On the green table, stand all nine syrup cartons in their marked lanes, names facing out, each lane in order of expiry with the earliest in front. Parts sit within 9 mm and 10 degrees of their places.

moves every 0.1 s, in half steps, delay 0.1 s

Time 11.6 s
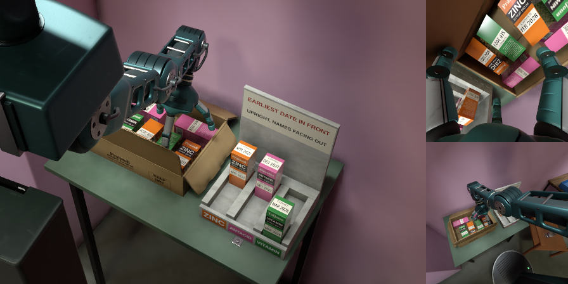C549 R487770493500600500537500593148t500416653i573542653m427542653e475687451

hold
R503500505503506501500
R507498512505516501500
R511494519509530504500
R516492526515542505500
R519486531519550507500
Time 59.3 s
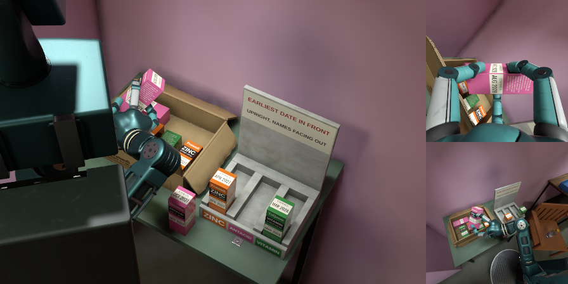C549 R457735481487507599591462515055t500467651i528516651m463522653e435747384

R444520438526466468500
R457544453524470471500
R470562466520472473500
R484580475516476473500
R493594478514480473500
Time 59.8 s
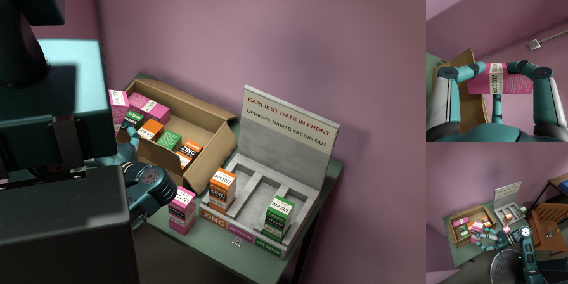C549 R445744468459493591571435527055t500467651i528516651m463522653e429746380

R503602480510484475500
R513600483508486474500
R521598487508488474500
R525596492505490476500
R522586495503492480500
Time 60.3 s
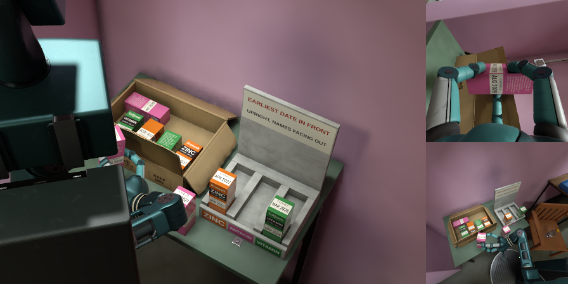C549 R447771463446495584550418528055t500467651i528516651m463522653e433747385

R518574497503494486500
R512560499501496490500
R506546500
R500532500
R500522500500500498500
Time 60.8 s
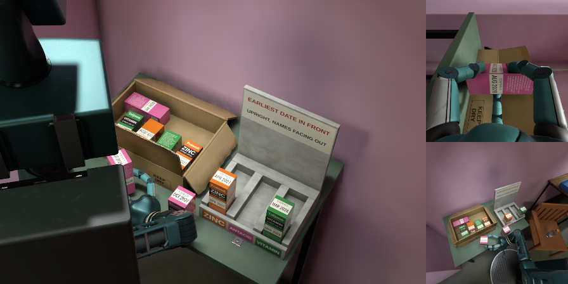C549 R450788462442499582541413528055t500467651i528516651m463522653e439747389

R500518500
R500514500
R500508500
hold
hold
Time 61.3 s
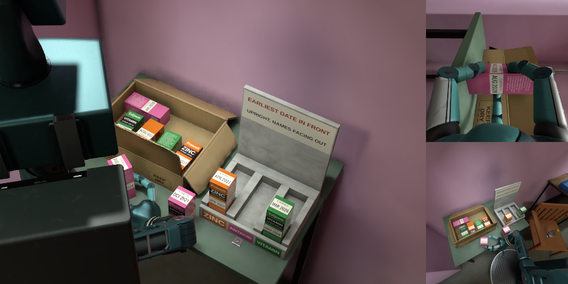C549 R450792462442499581541413528055t500467651i528516651m463522653e441747390

Rt500503499i494497498m516491496
Rt500496501i501501500m509495498
Rt500489501i509505501m500500499
Rt500487502i512507502m497502500
Rt500488501i512507501
Rt500494500i509505500
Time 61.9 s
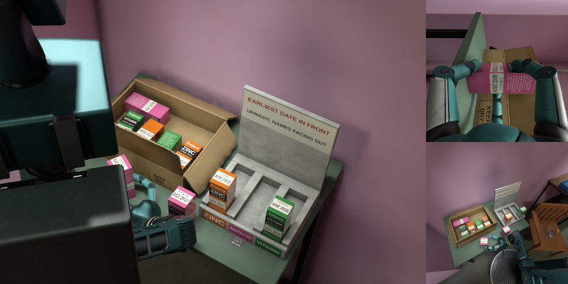C549 R450792462442500582540413528073t500455652i538522653m461523653e440748390

Rt500498500i503502500
Rt500501500i499500500
R504496492
R515488479
R520482467
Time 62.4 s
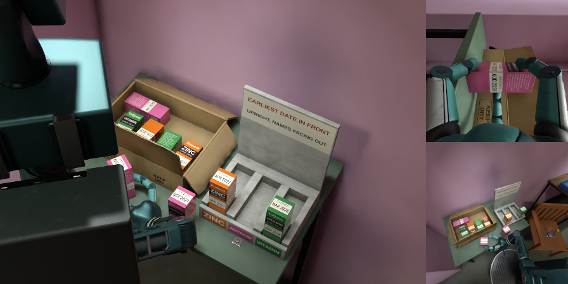C549 R452791460442500582540413528076t500454652i540523653m460523653e440747390

R518480463500498498500
R510478463501494488500
R500474462499490476500
R494470464500484462500
R492466467501476450500
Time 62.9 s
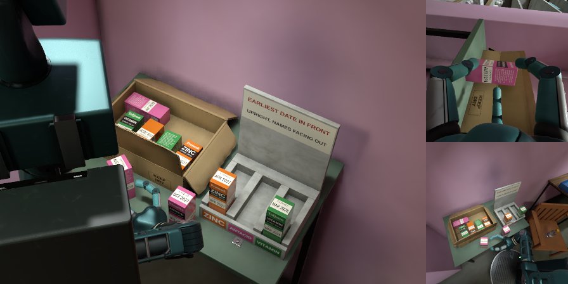C549 R454785450437510577523408531076t500454652i540523653m460523653e434747388

R497464476502472442500t500505500i496497500m504497500
R503464486502468440500
R506464496500466442500t500505500i496497500m505497500
R508464504500466442500t500501500i498499500m502499500
R507466512498464442500t500505499i494496499m506496499
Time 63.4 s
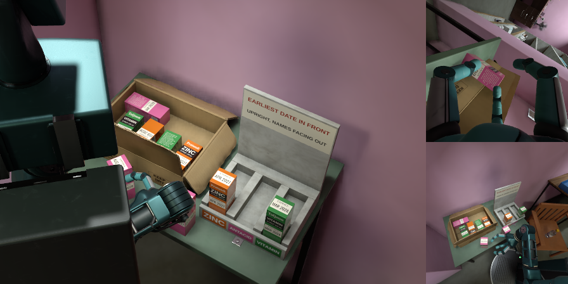C549 R454776446433548557462412528066t500459652i536521653m464521653e431746384

R503468520497462444500t500502500i498499500m502499500
R498472528495462444500t500504499i495497499m505497499
R494478530495462444500t500500501i501501500m499500500
R494482532495462444500
R492482532495462444500
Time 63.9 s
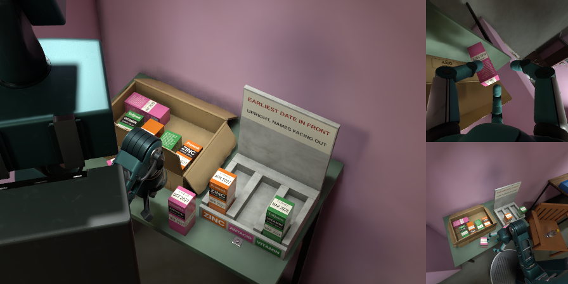C549 R455770452453582533415447509060t500461653i533519652m467519652e440747385

R490482529495464444500t500499500
R488482529496464442500
R486482529494462441500
R484484529493462443500
R484486529495464446500
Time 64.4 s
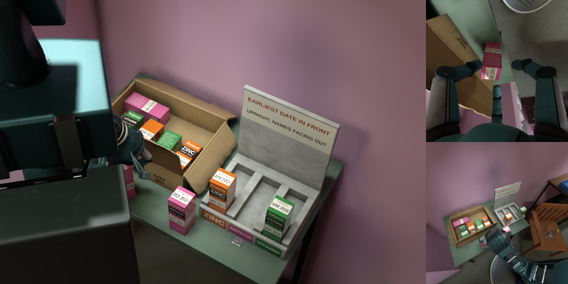C549 R452766460494598518403498477062t500460653i534520652m466519652e443748392

R486488525495468448500
R489494523497472454500
R491504521498478464500
R495516516497484476500
R497524510499492486500
